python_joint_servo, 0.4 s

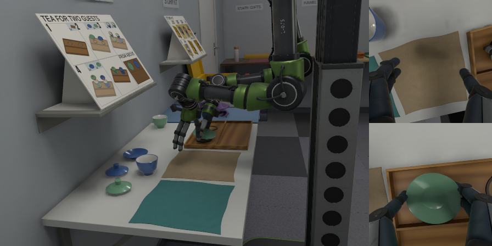R joints -4 -22 106 41 -67 77, 389 -140 35, 34 -3 -94, -2 -100 2, 83, tips 0 -52 146, 12 47 146, -12 50 146. L joints -12 -11 108 41 -93 82, 394 77 88, 16 -6 -99, -35 -94 0, 119, tips 0 69 146, 12 -68 147, -12 -68 147. Torso joints 738. Base. Camera 93 1190 511, 26 -92 -29, -97 -25 -7
right.servo_j([-0.068, -0.385, 1.856, 0.713, -1.173, 1.338])
right.gripper.move(0.083)
right.move_thumb(0.000, -0.052, 0.146)
right.move_index(0.012, 0.047, 0.146)
right.move_middle(-0.012, 0.050, 0.146)
left.servo_j([-0.208, -0.196, 1.887, 0.717, -1.624, 1.426])
left.gripper.move(0.119)
left.move_thumb(0.000, 0.069, 0.146)
left.move_index(0.012, -0.068, 0.147)
left.move_middle(-0.012, -0.068, 0.147)
torso.move(0.738)
base.move(0.000, 0.000, 0.000)

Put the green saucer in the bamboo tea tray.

right.servo_j([-0.072, -0.380, 1.825, 0.720, -1.151, 1.322])
right.gripper.move(0.069)
right.move_thumb(0.000, -0.043, 0.146)
right.move_index(0.012, 0.043, 0.147)
right.move_middle(-0.012, 0.043, 0.147)
left.gripper.move(0.120)
left.move_index(0.012, -0.068, 0.146)
left.move_middle(-0.012, -0.068, 0.146)
